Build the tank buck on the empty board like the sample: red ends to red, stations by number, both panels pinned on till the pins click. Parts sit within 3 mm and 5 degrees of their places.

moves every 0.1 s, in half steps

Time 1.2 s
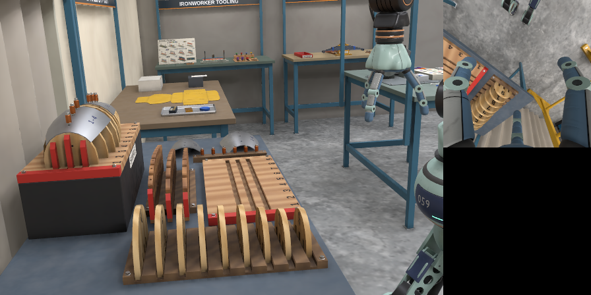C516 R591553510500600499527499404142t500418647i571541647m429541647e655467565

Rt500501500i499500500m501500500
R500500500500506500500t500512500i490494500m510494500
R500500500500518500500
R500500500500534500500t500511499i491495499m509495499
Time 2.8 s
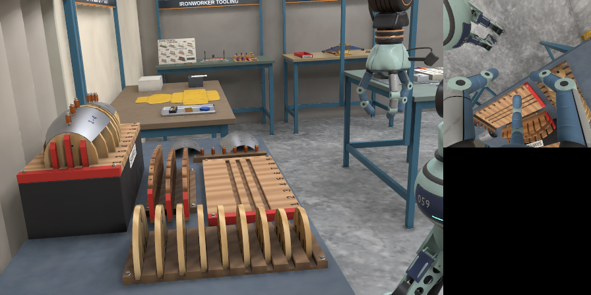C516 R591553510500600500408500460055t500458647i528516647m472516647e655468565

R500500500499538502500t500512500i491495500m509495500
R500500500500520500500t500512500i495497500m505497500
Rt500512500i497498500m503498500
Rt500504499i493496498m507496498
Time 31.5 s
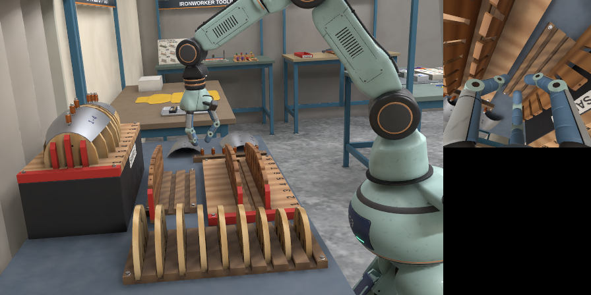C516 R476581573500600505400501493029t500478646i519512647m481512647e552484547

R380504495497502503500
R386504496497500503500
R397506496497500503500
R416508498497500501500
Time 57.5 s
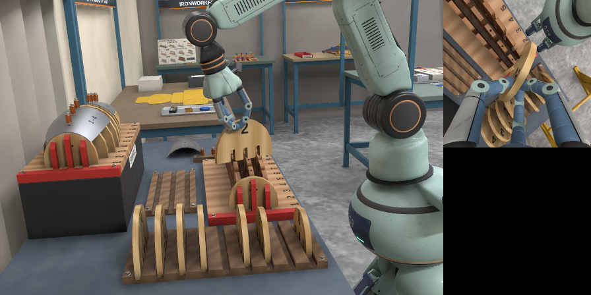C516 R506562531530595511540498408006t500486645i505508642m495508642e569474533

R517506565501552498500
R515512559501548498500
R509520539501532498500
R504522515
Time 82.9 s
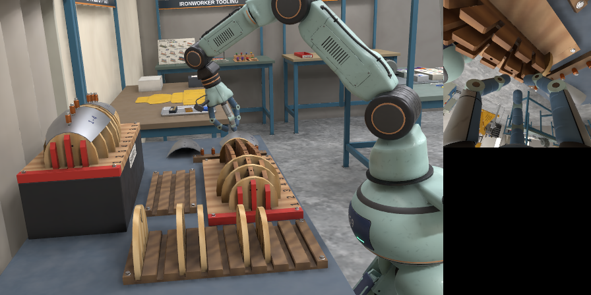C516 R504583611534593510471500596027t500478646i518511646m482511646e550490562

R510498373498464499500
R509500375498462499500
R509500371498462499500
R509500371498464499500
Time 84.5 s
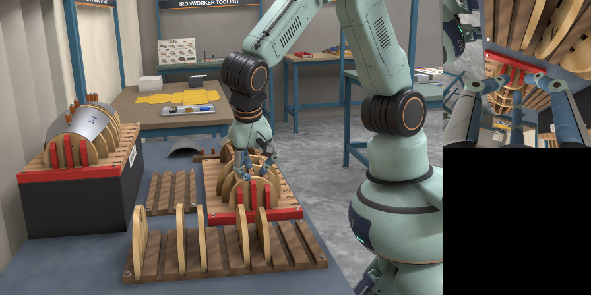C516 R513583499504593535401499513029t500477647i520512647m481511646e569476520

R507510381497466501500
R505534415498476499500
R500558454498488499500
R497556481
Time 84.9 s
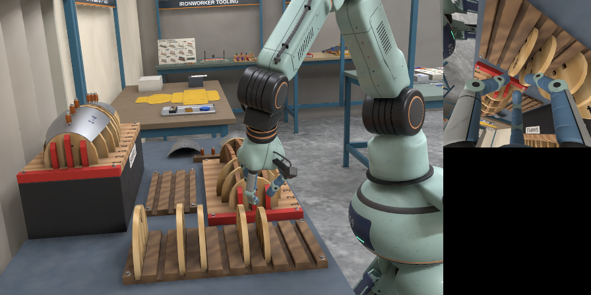C516 R515590481497594535400499494029t500477647i520512647m481511646e565480510

R497536497498498499500
R500518500
hold
hold
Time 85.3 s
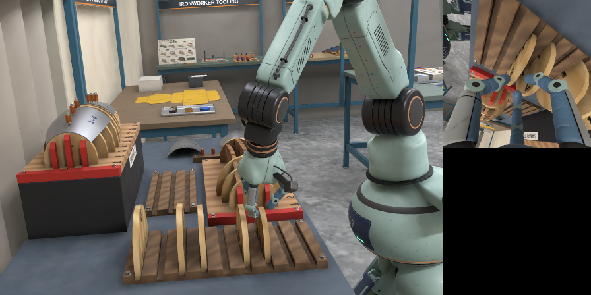C516 R515595480497594535400500493029t500477647i520512647m481511646e563482508

R499500502
hold
hold
hold
R501514498
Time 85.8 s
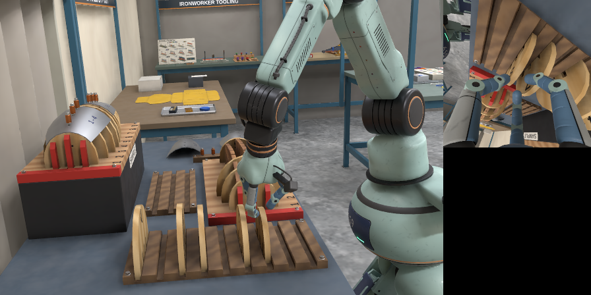C516 R515595480497594534400500494029t500477647i520512647m481511646e563482508

R502528496t500506500i495497500m505497500
R502536495498502499500t500505499i496497499m504498499
R502532495t500513494i484490491m516491491
R502520496t500504500i496497500m504498500
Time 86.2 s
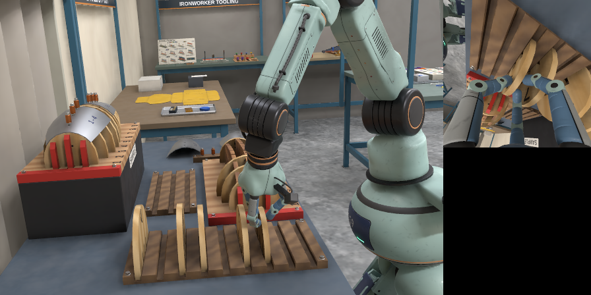C516 R515602479498594534400500495017t500483645i514508645m486509645e560485505

Rt500497502i503502502
Rt500496502
Rm501498501
Rt500509496i491494495m508494495
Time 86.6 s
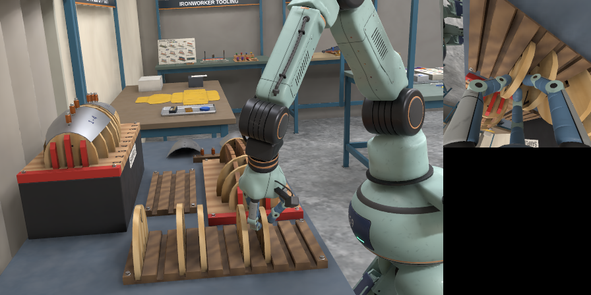C516 R515603479498594534400500494020t500480647i516510647m488508646e560485505

Rt500523489i475485484m522486484
Rt500532480i464479470m532481470
Rt500531479i471481474m529480472
R500496500t500531479i473481474m528481472
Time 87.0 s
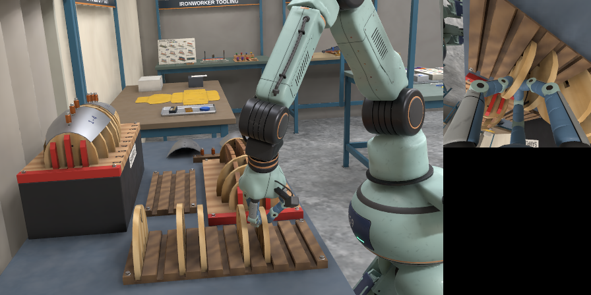C516 R515603479498594534400500494005t500485645i505507642m495507643e560485505

R500486500t500530480
R499470502
R500442509
R498416519
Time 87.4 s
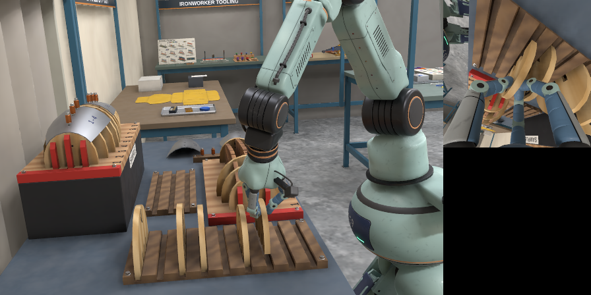C516 R515595480498594534400500494005t500485645i505507642m495507643e563482508

R500396530
R500384539502502501500
R498390558502508501500
R496410579501518498500
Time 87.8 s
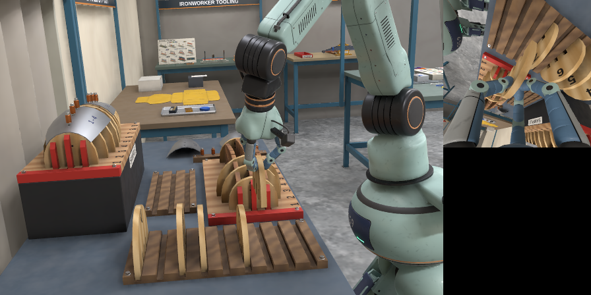C516 R515572489498594533400499497005t500485645i505507642m495507643e574474520

R493446604501532498500
R489480624503542499500
R488496632503546499500
R489500633502546501500
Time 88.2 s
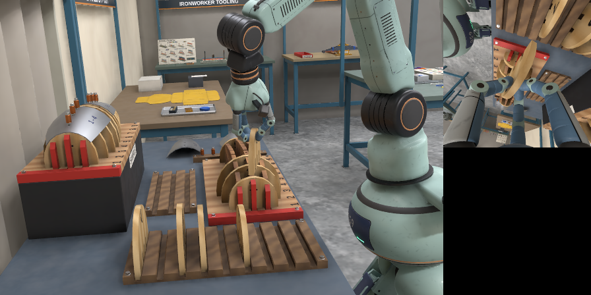C516 R513565514509594532403500525005t500485645i505507642m495507642e579471530

R489500633502546501500
R490500631503546499500
R489500633503546499500
R488500632502546501500
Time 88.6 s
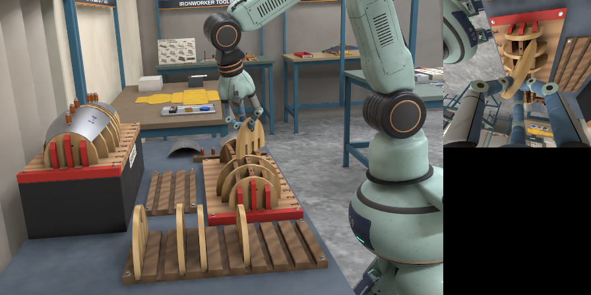C516 R511564543519594527417501556005t500485645i505507642m495507642e578471534

R489500633502546501500
R489500633503546499500
R489500633503546499500
R487500634502546501500
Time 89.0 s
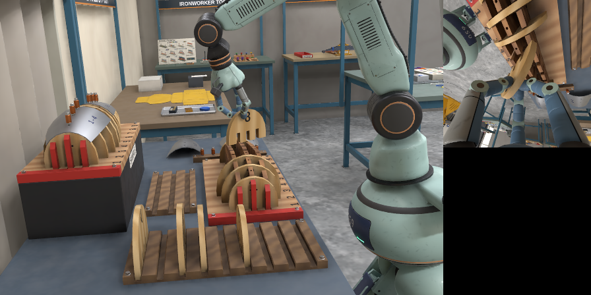C516 R508564572528594519442501582005t500485645i505507642m495507642e570474541

R489502633503544499500
R490502638503546499500
R488502637503546499500
R489504629503544499500
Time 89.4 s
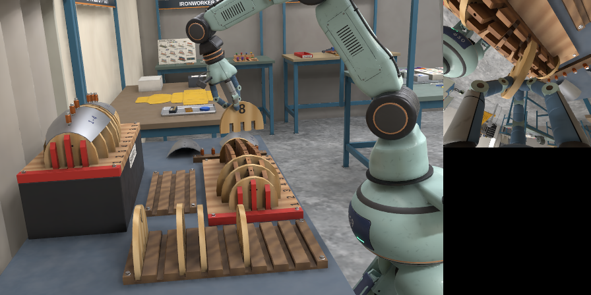C516 R506563601533594508473501596005t500485645i505507642m495507642e558482555

R492516608504536502500
R495530581504526502500
R498534545503516499500
R498530514
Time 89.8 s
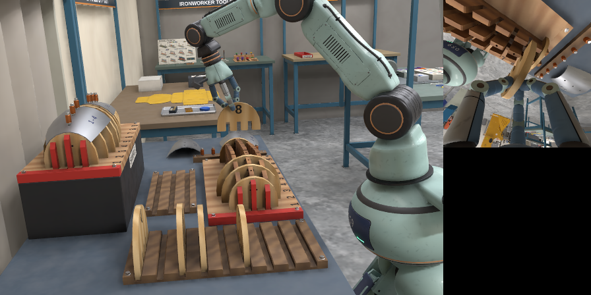C516 R504568619534594501494501600005t500485645i505507642m495507642e551491567

R497518501
hold
hold
R501500498
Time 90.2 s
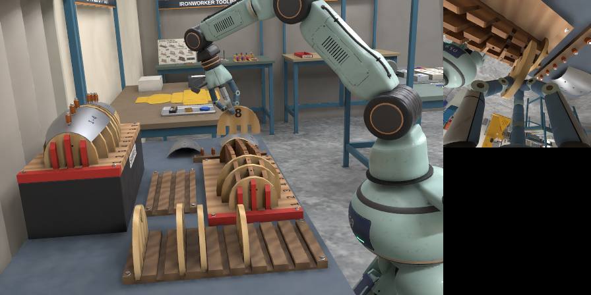C516 R504571619534594502495500600005t500485645i505507642m495507642e550491568

hold
hold
hold
R497508503
R497518503
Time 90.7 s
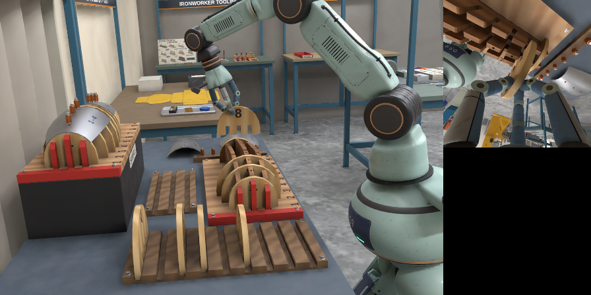C516 R504571619534594502494500600005t500485645i505507642m495507642e550491568

R497524503498500499500
R497522501
R499520502
R500522500
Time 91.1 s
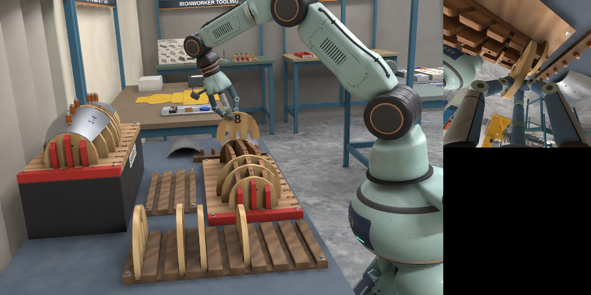C516 R503576620535594501494501600005t500485645i505507642m495507642e549493569

R500536500
R500546500
R500552500
R500550500
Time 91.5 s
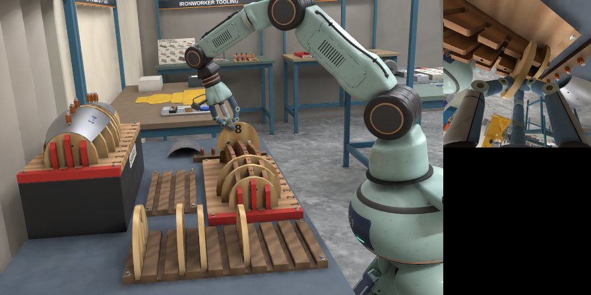C516 R503586620535594501494501600005t500485645i505507642m495507642e547496570

R501540498
R500528500
R500524500
R500524500
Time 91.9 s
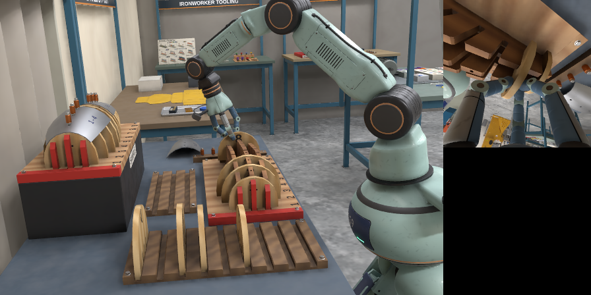C516 R503593620535594501495501600005t500485645i505507642m495507642e545498571

R500522500
R500520500
R500512500
R500504500
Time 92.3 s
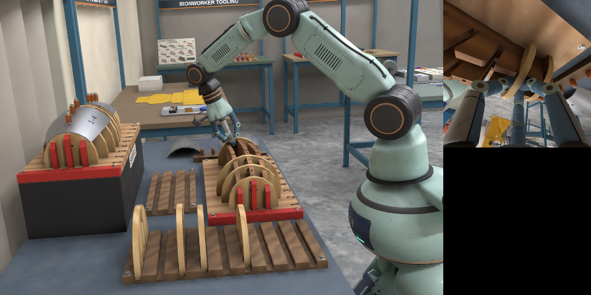C516 R503597620535594501495501600005t500485645i505507642m495507642e544499572

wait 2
Rt500523486i479485482m522484481
R500498500t500508496i492494495m508494495
Rt500499500i501500500m499500500
Rt500497500i503502500m497502500
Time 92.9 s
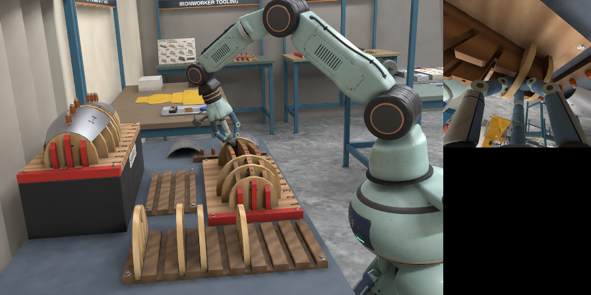C516 R503597620535594501495501600007t500484646i506507642m495507643e544499572

Rt500497500
R501498498t500501500i499500500m500500499
R501488498t500497500i504502501m494502501
R500472500i508502503m489503503
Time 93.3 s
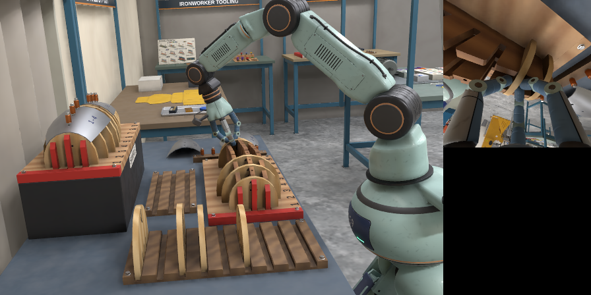C516 R503596620535594501495501600013t500482646i508509643m492509643e544499572

R500448500t500496501i512503504m486503504
R500432491500496500500i509502503m491502503
R500446450500484500500
R499472408500472500500t500499500
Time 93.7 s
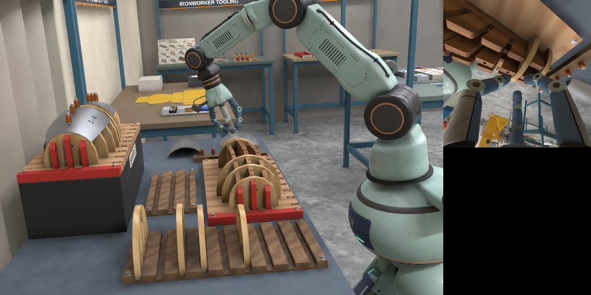C516 R503584615534594503489501599029t500478647i519512646m480512646e548493567

R499488384501464498500
R499496377501460498500
R498500375498460499500
R498500375497460501500
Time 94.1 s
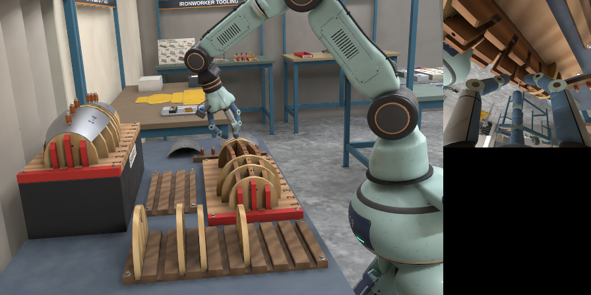C516 R503583589532594514461500592030t500477647i519512646m480512646e554483551

R499500373497460501500
R500500376498460499500
R498500377500460500500
R498500377500462500500
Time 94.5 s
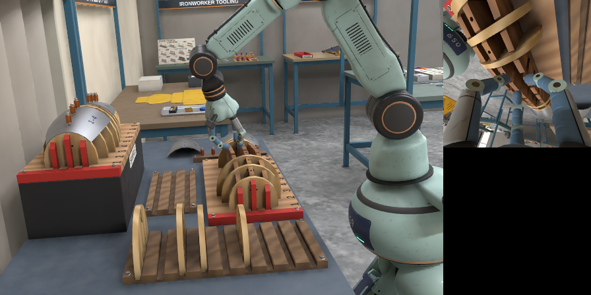C516 R504583561526594523434499575030t500477647i519512646m480512646e561478539

R499500377498462499500
R499500377498460499500
R499500377497462501500
R499500379497462501500
